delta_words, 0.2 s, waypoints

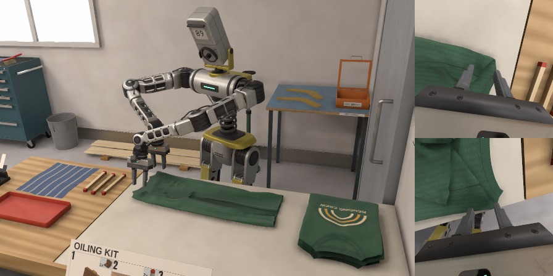R -275 857 1627, -1 100 1, -92 -1 40, 44. L -346 856 1458, -10 97 -24, -92 0 40, 45. Base. Camera 1729, -2 40 92, 100 4 0

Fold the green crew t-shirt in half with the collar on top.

R down 14 near 1 cw 1 open 1 L right 1 down 14 near 2 tipaway 0 B500500500
